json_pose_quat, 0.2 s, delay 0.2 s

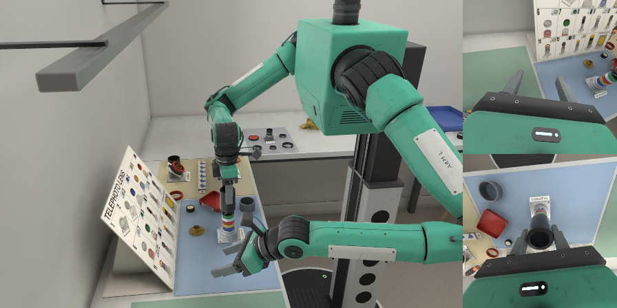R 408 100 162, 0 0 -100, -8 100 0, 49. L 445 375 149, 74 -35 -58, -42 -91 0, 70. Base. Camera 482 1045 776, -8 -89 -44, -99 10 -1
{"right": {"position": [0.408, 0.100, 0.162], "rotation": [0.002, 0.042, -0.999, 0.000], "gripper": 0.049}, "left": {"position": [0.445, 0.375, 0.149], "rotation": [0.102, 0.867, -0.191, 0.449], "gripper": 0.070}, "base": [0.000, 0.000, 0.000]}

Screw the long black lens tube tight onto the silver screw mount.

{"right": {"position": [0.408, 0.102, 0.150], "rotation": [-0.001, 0.042, -0.999, -0.001], "gripper": 0.039}, "left": {"position": [0.446, 0.375, 0.149], "rotation": [0.102, 0.867, -0.192, 0.449]}}
